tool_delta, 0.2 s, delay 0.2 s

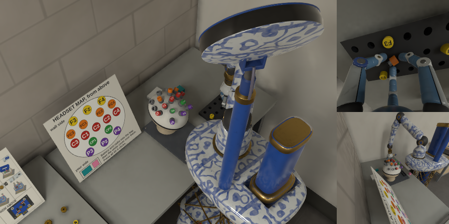R 290 1556 1280, 0 100 0, -100 0 -4, 32, tips 0 -24 147, 21 12 147, -21 12 147. Base. Camera 2331, -1 79 61, 100 1 0

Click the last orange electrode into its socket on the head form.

R500500500500500500480t500512500i490494500m510494500 B500500500
